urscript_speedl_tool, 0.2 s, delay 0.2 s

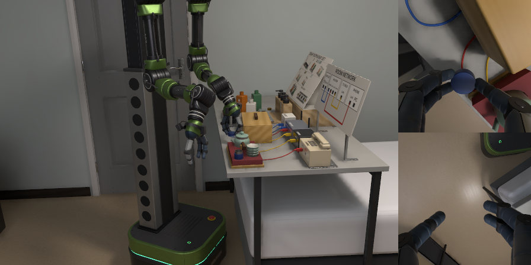R -35 543 1360, 0 100 0, 50 0 87, 59, tips 0 -39 145, 12 37 146, -12 37 147. L 138 592 1806, 0 100 0, 74 0 -67, 28, tips 0 22 144, 12 -23 146, -12 -23 146. Base. Camera 654, -1 31 95, 100 4 0

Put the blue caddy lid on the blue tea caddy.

speedl(in_tool([0.000, 0.000, 0.000, 0.00, 0.00, 0.00]), a=5) # right
rq_move(135) # right
set_thumb([0.000, 0.000, 0.000]) # right
set_index([0.000, 0.000, 0.000]) # right
set_middle([0.000, 0.000, 0.000]) # right
speedl(in_tool([-0.146, 0.137, -0.079, 0.00, 0.00, 0.00]), a=5) # left
rq_move(228) # left
set_thumb([0.000, 0.000, 0.000]) # left
set_index([0.000, 0.000, 0.000]) # left
set_middle([0.000, 0.000, 0.000]) # left
set_base([0.000, 0.000, 0.00])
